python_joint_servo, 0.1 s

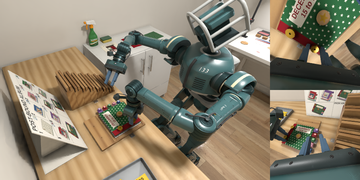R joints 79 69 -66 121 -104 52 21, 515 -201 146, 67 46 -58, 57 -82 0, 28. L joints 91 13 -83 81 -90 98 6, 489 14 53, 0 0 -100, -87 -48 0, 33. Torso joints 256. Base. Camera 775 483 749, -39 -63 -67, -86 51 2
right.servo_j([1.384, 1.201, -1.159, 2.104, -1.813, 0.903, 0.368])
right.gripper.move(0.028)
left.servo_j([1.597, 0.234, -1.447, 1.406, -1.563, 1.702, 0.110])
left.gripper.move(0.033)
torso.move(0.256)
base.move(0.000, 0.000, 0.000)

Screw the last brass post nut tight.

left.servo_j([1.597, 0.238, -1.447, 1.411, -1.563, 1.700, 0.635])
